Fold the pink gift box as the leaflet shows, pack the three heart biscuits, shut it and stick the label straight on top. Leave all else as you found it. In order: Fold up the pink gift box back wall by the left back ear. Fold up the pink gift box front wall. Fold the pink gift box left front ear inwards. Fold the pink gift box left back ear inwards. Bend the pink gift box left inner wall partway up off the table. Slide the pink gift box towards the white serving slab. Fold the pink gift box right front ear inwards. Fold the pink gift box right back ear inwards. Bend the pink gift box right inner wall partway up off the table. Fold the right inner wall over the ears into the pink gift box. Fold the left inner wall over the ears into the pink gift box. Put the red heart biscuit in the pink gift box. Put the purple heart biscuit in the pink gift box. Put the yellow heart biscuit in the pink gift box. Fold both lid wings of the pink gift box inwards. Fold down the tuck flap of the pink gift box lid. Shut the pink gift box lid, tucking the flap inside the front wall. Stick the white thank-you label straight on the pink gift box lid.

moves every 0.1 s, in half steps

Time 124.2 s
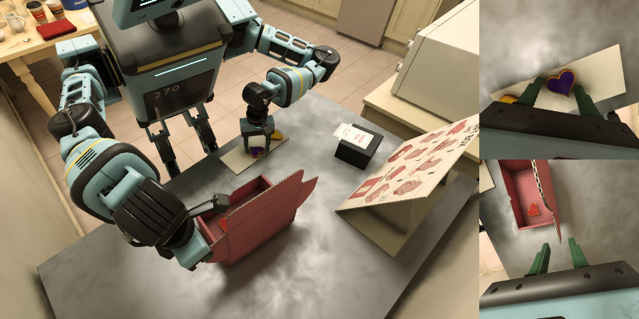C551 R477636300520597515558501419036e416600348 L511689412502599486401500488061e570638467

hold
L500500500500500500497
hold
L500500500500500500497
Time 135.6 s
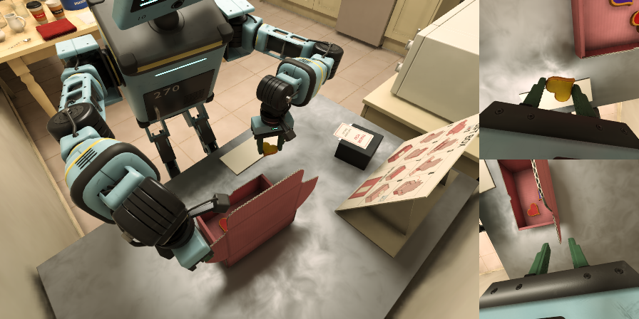C551 R477636300520597515558501419036e416600348 L519663386500600501403500474051e563623446

L468502379499460499500
L471506382497462500500e427488417
L476524397497468500500e432496433
L481548418497474500500e441512449
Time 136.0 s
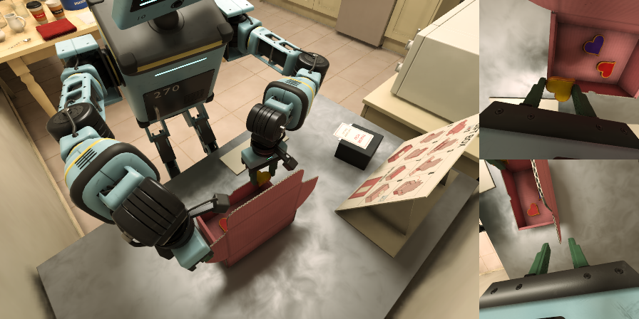C551 R477636300520597515558501419036e416600348 L512665361500600501414500448051e547621427

L489574454499484499500
L500584483
L503582497
L503570500
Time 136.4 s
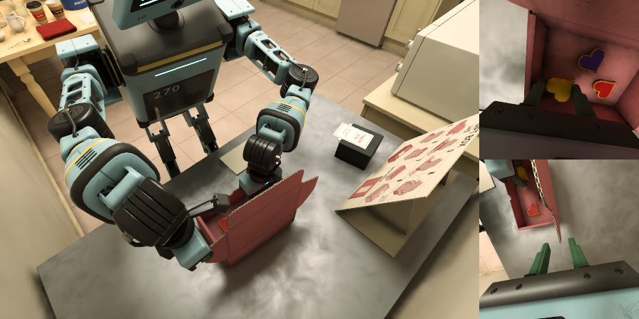C551 R477636300520597515558501419036e416600348 L511682355501600501418501443051e541629424

L500552500499500501500
L500534500499500501513
L500518500
L501506501
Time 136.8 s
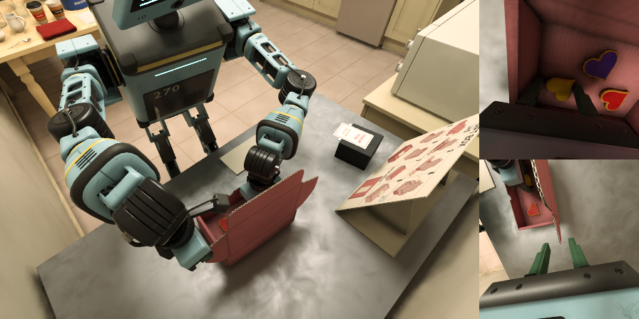C551 R477636300520597515558501419036e416600348 L511690355500600500418500443064e541634425

hold
hold
hold
L500468500
L500434500e507462496
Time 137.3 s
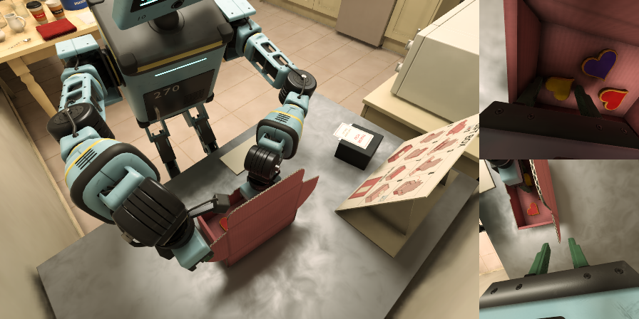C551 R477637300520597515558501419036e416600348 L511688355500600500418500443064e541633425

L500412500e508452497
L501408501500504500497e506450494
L510412504497518500500
L520420505494534500497
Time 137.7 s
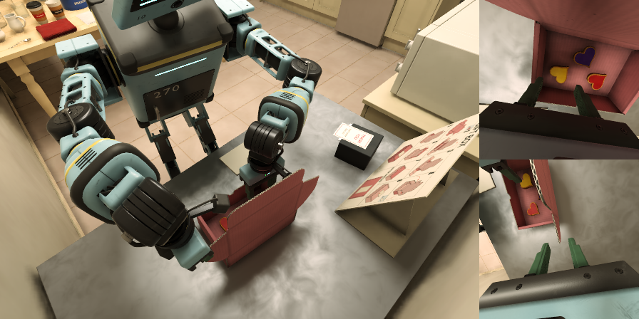C551 R477637300520597515558501419036e416600348 L512668355500600499415499448061e544622425

L526438508493546502500
L530454509492552503497
L531462510490556502500
L531464510489558503497
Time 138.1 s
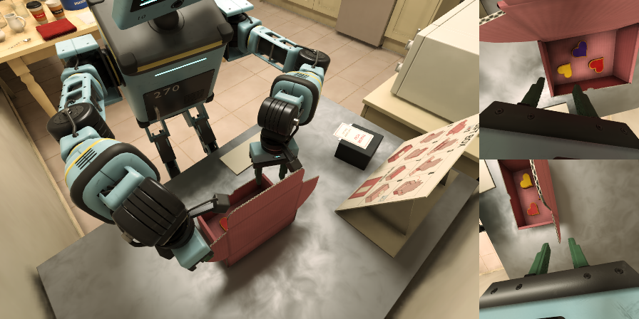C551 R477636300520597515558501419036e416600348 L518656357497600492401496484055e550617430

L531466510489558503500
L531466510490558502497e526482528
L530466509490558502500
L530466509490556502497
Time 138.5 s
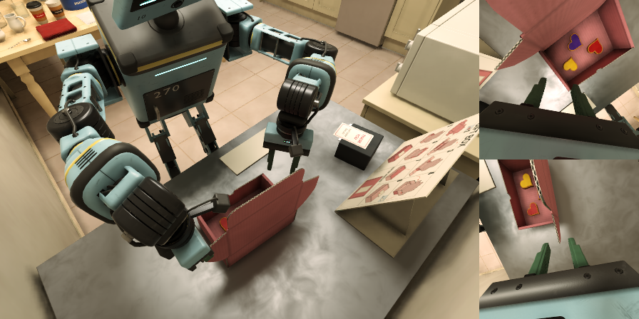C551 R477636300520597515558501419036e416600348 L525649359490599487404494529049e556614435

L531466510490556502500
L533466509490556502497
L533468503490554502500
L535470495490550502497
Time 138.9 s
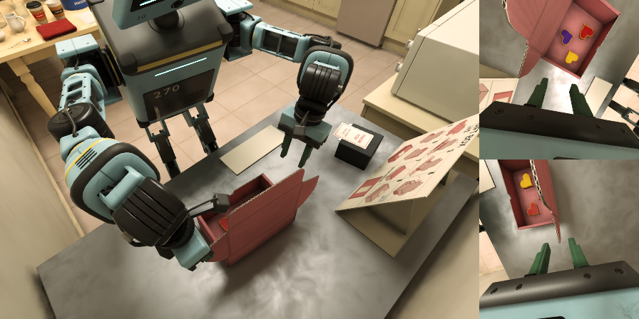C551 R477636300520597515558501419036e416600348 L532641361483597485425497566043e559613439

L543474475493540502500
L548482458496532502497
L547492448497518500500
L538498448
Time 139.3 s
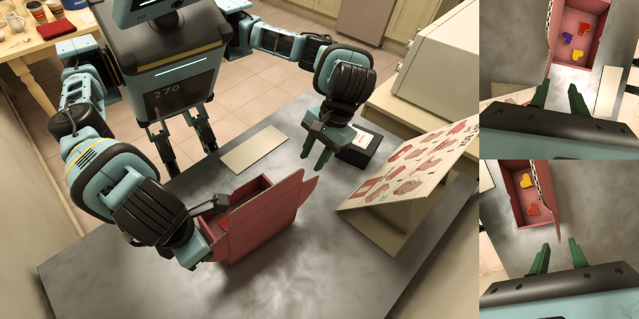C551 R477636300520597515558501419036e416600348 L543637353478597486443499582037e553609433

L520500467
L507500487
hold
hold
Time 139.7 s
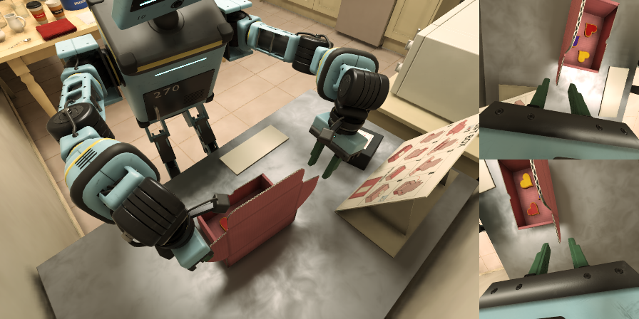C551 R477636300520597515558501419036e416600348 L545637349478597486443499582037e549607429

R504516504 L497528497499500499494
R509534508500500500494 L493554493e509526505
R512544508 L491562492e506530506
R510544510499502499500e483518492 L488554492e503528503
